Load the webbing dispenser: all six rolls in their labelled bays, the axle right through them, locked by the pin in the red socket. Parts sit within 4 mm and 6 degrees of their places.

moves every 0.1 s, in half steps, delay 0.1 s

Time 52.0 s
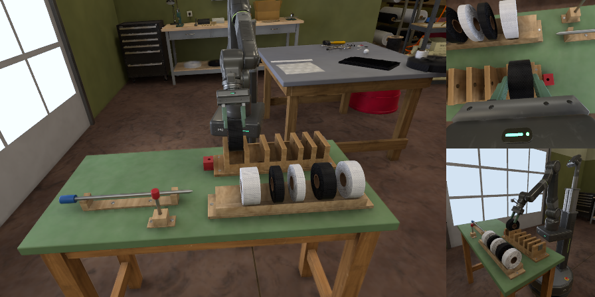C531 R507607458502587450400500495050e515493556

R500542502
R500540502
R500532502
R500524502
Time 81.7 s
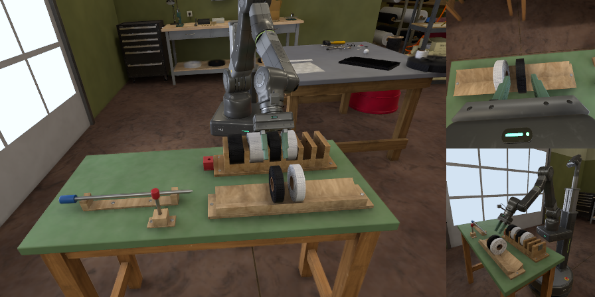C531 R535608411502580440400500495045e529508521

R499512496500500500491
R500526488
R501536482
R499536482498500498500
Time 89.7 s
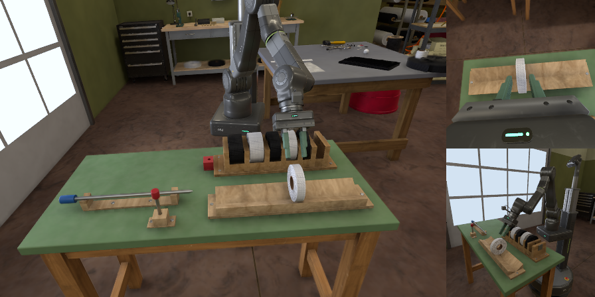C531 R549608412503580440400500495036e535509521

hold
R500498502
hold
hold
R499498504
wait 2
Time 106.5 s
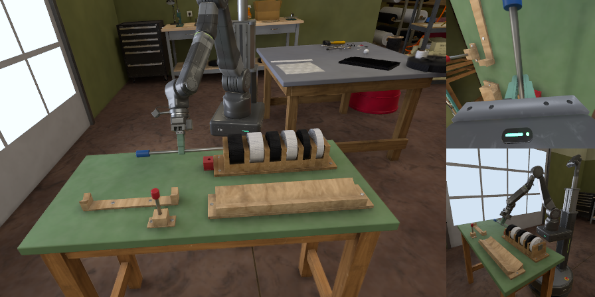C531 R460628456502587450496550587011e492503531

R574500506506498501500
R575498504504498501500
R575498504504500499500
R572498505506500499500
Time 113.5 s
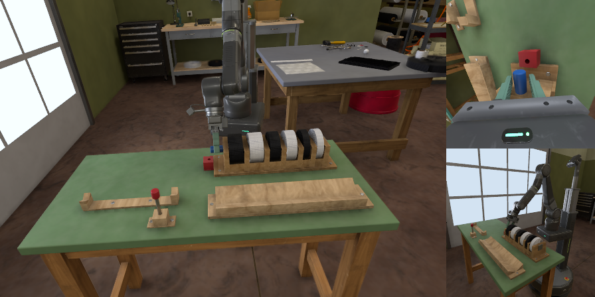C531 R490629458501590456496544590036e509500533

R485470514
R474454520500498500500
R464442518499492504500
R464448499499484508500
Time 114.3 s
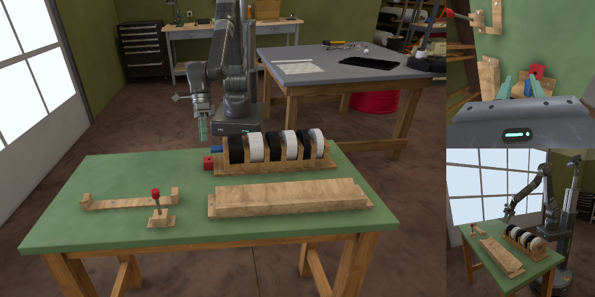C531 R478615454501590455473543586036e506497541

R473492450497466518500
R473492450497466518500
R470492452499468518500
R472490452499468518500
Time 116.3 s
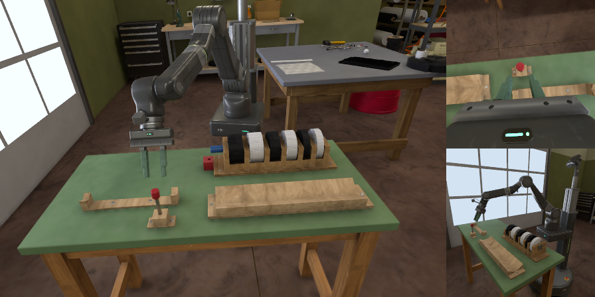C531 R450610396502588452400500496036e490524503

hold
hold
hold
hold
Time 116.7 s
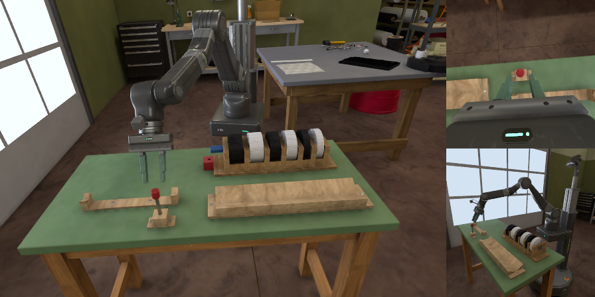C531 R450611394502587451400500496036e489527500

R502518490
R502536480
R502540478
R501532484500500500500
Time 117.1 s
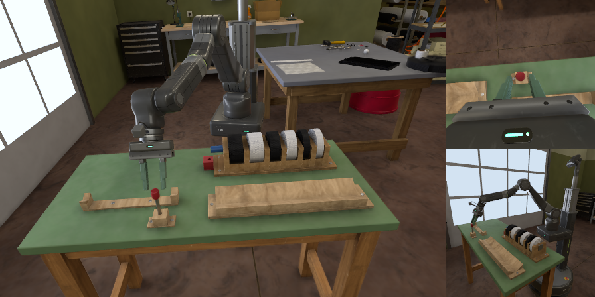C531 R450617391502587451400500496036e489531497

R501518492
hold
hold
hold
hold
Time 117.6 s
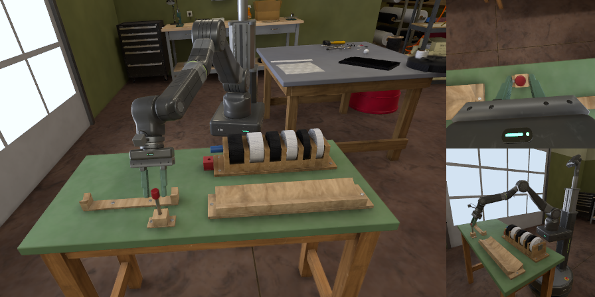C531 R450620389502587451400500496036e488534495

R500498502500500500464
hold
hold
hold
hold
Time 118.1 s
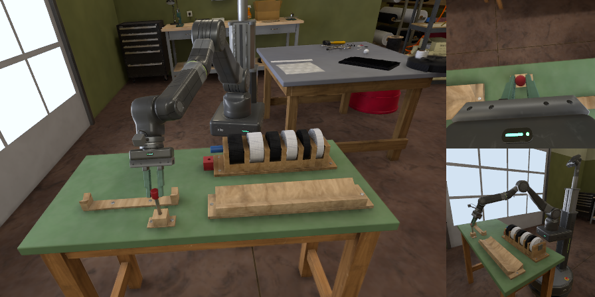C531 R450620389502587451400500496021e488534495

hold
R502488500
R502468500
R502448502
R502436502
R502422502
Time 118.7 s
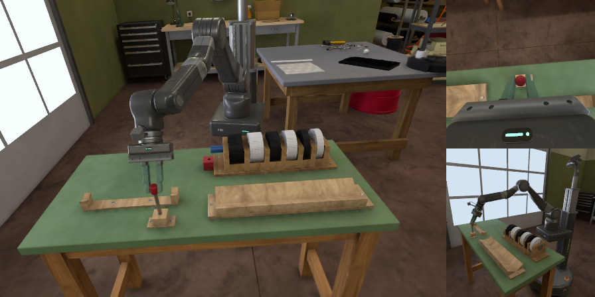C531 R450614389502587452400500496021e489532496

R502408502
R503402507
R506414520
R517438542
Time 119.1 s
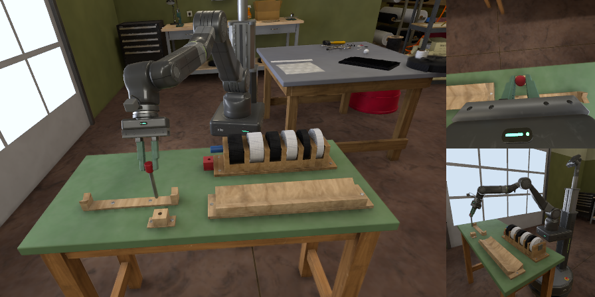C531 R450596389502587451400500496021e490527500

R529468573
R538490593
R540498601
R542500602
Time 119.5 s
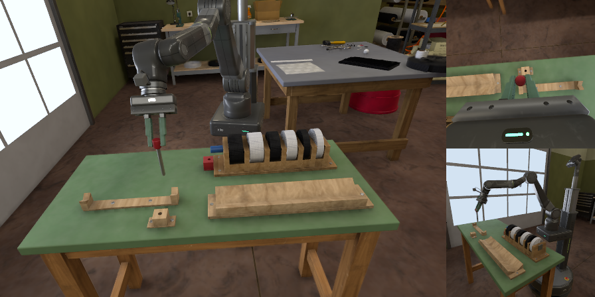C531 R455587403502587451400500496021e495514513

R542498602
R542498602
R540498603
R540498603
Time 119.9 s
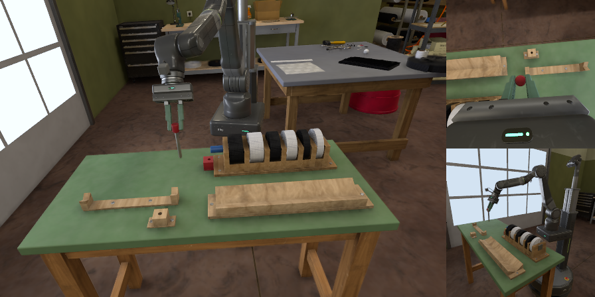C531 R464587426502587451400500496021e501501532

R540498603
R539502597
R536506588
R534526567
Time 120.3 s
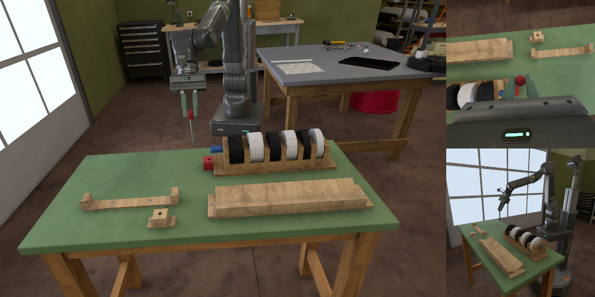C531 R473588448502587451400499496021e507494552

R527558538
R522580512
R522584502
R518570501
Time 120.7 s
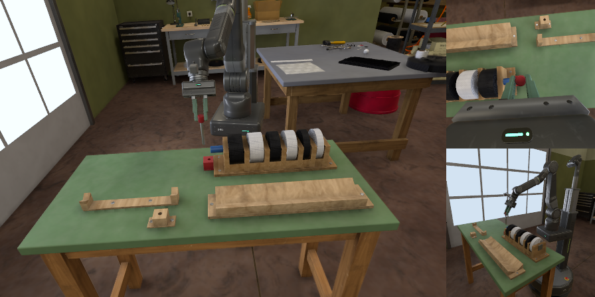C531 R479599458502587451400500496021e508493555

R512550502
R507528503
R504510503
hold
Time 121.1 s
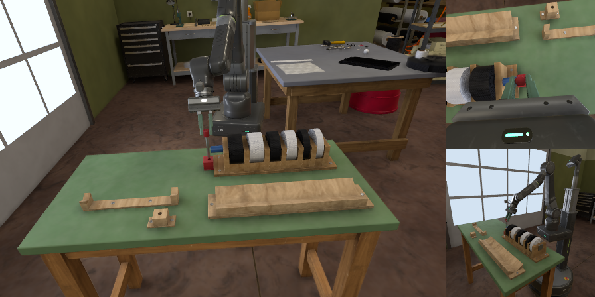C531 R482611458502587451400500496021e508495547

hold
hold
R502500502500500502500
R502506502
R502512500
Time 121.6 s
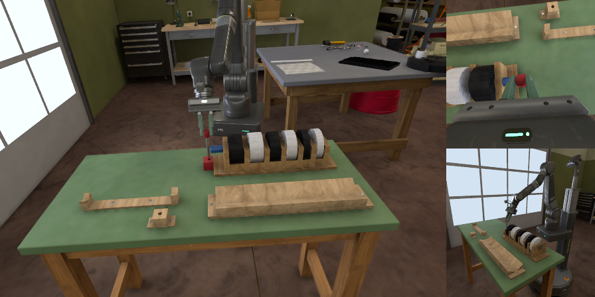C531 R482612458501587451400499496021e508495547

R500518500
R500522502
R500522502
R500520502
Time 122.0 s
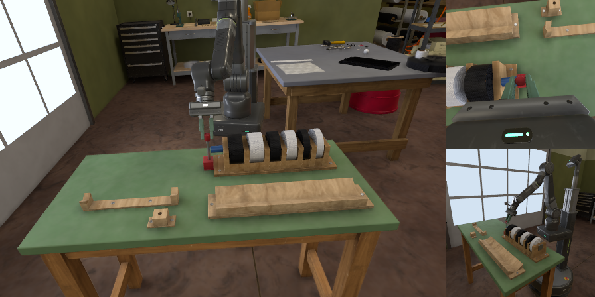C531 R482616458501587451400499496021e507496544

R500518502
R500512502
hold
R502500502
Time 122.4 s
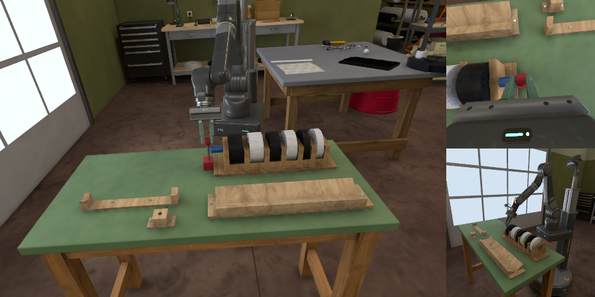C531 R482620458501587451400499496021e507497541

hold
hold
R500498502498500500514
hold
hold
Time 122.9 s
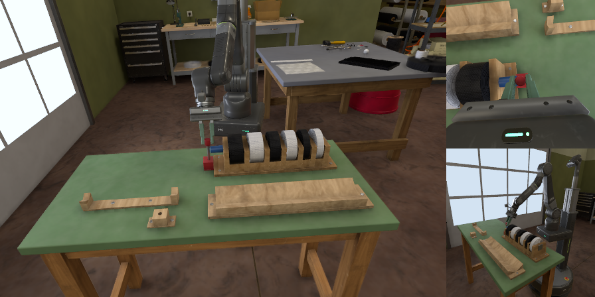C531 R482620458501587451400499496021e507497540

hold
R502496502
R500478508
R501454516
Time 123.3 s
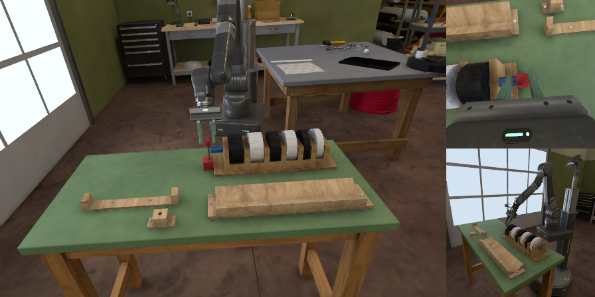C531 R482619458501587451400499496035e507497541

R499430526
R500414533
R500408535
R500416533
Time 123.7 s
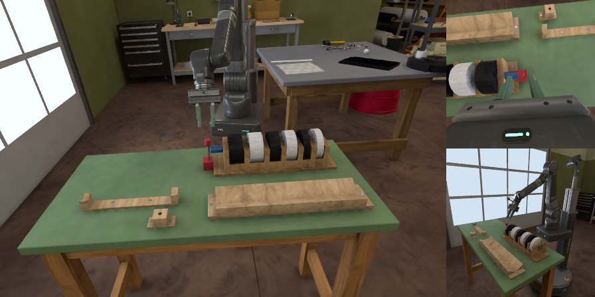C531 R482603464501587450400499496035e509493555

R499436526
R501458518
R500478508
hold
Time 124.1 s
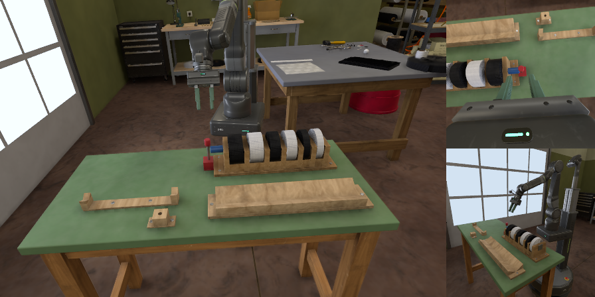C531 R482590469501587451400499496035e512490570

hold
hold
hold
hold
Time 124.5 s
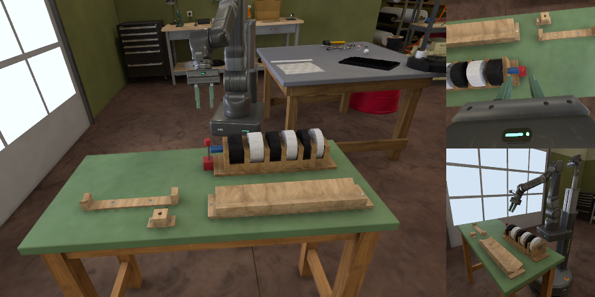C531 R482590469501587451400499496035e512490571

hold
hold
hold
hold
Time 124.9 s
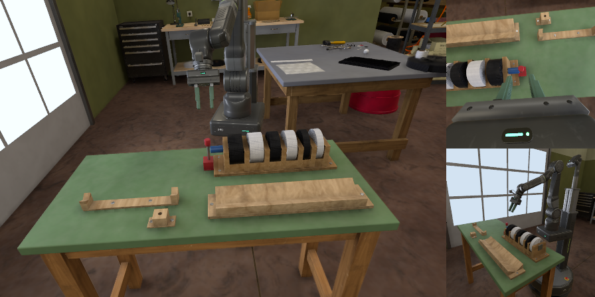C531 R482590469501587451400499496035e512490571

hold
hold
hold
hold
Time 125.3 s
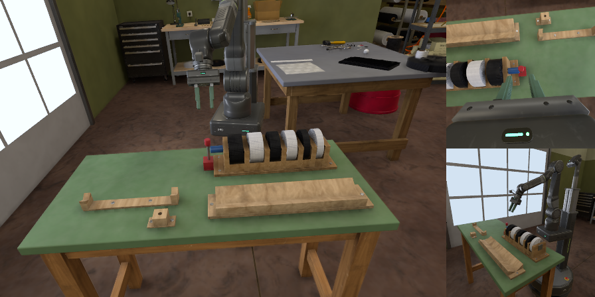C531 R482590469501587451400499496035e512490571

hold
hold
hold
hold
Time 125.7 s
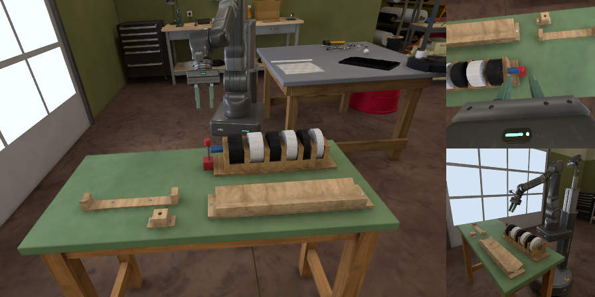C531 R482590469501587451400499496035e512490571

done
